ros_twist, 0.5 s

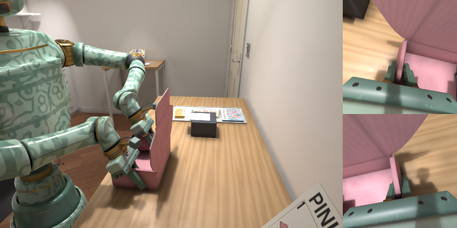R 552 -86 21, 53 5 -85, 9 -100 0, 10. L 526 117 30, 54 1 -84, 9 -99 4, 22. Base. Camera 790 -547 474, -26 88 -40, 96 28 -3

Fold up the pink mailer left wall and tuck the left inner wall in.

right_twist: {linear: {x: -0.001, y: 0.000, z: 0.000}, angular: {x: 0.00, y: 0.00, z: 0.00}}
right_gripper: {position: 0.009}
left_twist: {linear: {x: 0.000, y: 0.010, z: -0.011}, angular: {x: 0.05, y: -0.02, z: 0.00}}
left_gripper: {position: 0.008}
cmd_vel: {linear: {x: 0.000, y: 0.000}, angular: {z: 0.000}}
